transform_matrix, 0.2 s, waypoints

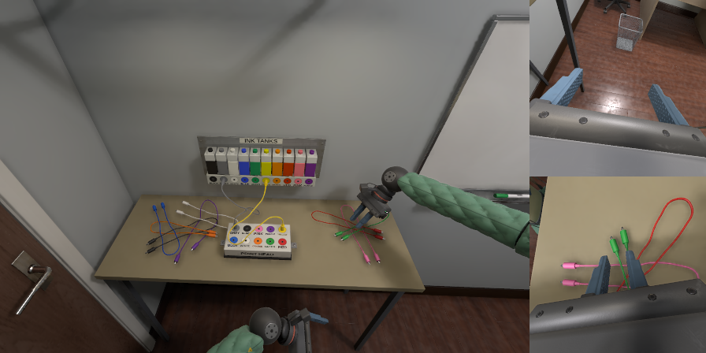R 767 -314 930, -20 49 -85, 92 39 0, 26. L 404 -168 812, 0 -86 -50, -100 0 0, 100. Base. Camera 146 -1 1672, 76 4 -65, 4 -100 0
right matrix: -0.328 0.923 -0.203 0.767 0.784 0.386 0.487 -0.314 0.527 0.000 -0.850 0.930; gripper: 0.026
left matrix: 0.000 -1.000 0.002 0.404 -0.504 -0.002 -0.864 -0.168 0.864 -0.001 -0.504 0.812; gripper: 0.100
base: 0.000 0.000 0.000

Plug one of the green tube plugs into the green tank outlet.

right matrix: -0.436 0.845 -0.309 0.764 0.685 0.535 0.495 -0.313 0.584 0.004 -0.812 0.917
left matrix: 0.000 -1.000 0.002 0.403 -0.503 -0.002 -0.864 -0.169 0.864 -0.001 -0.503 0.812
